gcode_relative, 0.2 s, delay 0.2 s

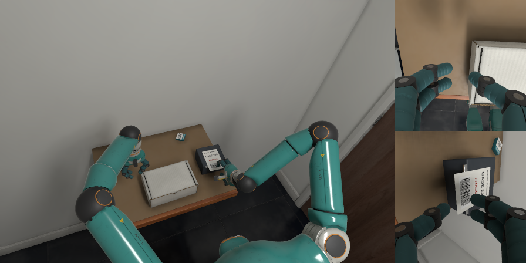R 496 -136 112, 71 -5 -70, 70 -6 71, 27, tips 0 -22 145, 12 22 147, -12 21 147. L 585 227 141, 0 1 -100, 0 -100 -1, 22, tips 0 20 145, 12 -18 147, -12 -19 147. Base. Camera -16 293 1067, 59 -32 -74, -38 -92 10

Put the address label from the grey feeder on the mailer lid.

T1 G91 G1 X13.3 Y-0.8 Z-11.9 A0.0 B0.0 C0.0 S27.0
T1 M100 (index) 0.0 -1.1 0.0
T2 G91 G1 X0.0 Y0.0 Z0.0 A0.0 B0.0 C0.0 S22.2
